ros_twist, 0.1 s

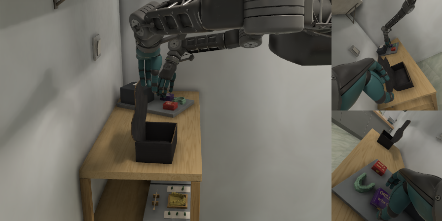R 382 -582 916, 9 -5 -99, 45 89 0, 70, tips 15 4 124, 21 90 125, 4 90 125, -12 91 122. L 461 95 1158, -1 -1 -100, -7 100 -1, 34, tips 15 -22 125, 21 -72 125, 4 -71 125, -13 -72 122. Base. Camera 482 1137 1473, -5 -93 -35, -100 6 -1

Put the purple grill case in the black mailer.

right_twist: {linear: {x: -0.012, y: 0.005, z: -0.063}, angular: {x: 0.05, y: 0.01, z: 0.07}}
right_gripper: {position: 0.071}
right_thumb: {thumb_x: 0.000, thumb_y: 0.000, thumb_z: 0.000}
right_index: {index_x: 0.000, index_y: 0.000, index_z: 0.000}
right_middle: {middle_x: 0.000, middle_y: 0.000, middle_z: 0.000}
right_ring: {ring_x: 0.000, ring_y: 0.000, ring_z: 0.000}
left_twist: {linear: {x: 0.000, y: 0.000, z: 0.000}, angular: {x: 0.00, y: 0.00, z: 0.00}}
left_gripper: {position: 0.034}
left_thumb: {thumb_x: 0.000, thumb_y: 0.000, thumb_z: 0.000}
left_index: {index_x: 0.000, index_y: 0.000, index_z: 0.000}
left_middle: {middle_x: 0.000, middle_y: 0.000, middle_z: 0.000}
left_ring: {ring_x: 0.000, ring_y: 0.000, ring_z: 0.000}
cmd_vel: {linear: {x: 0.000, y: 0.000}, angular: {z: 0.00}}
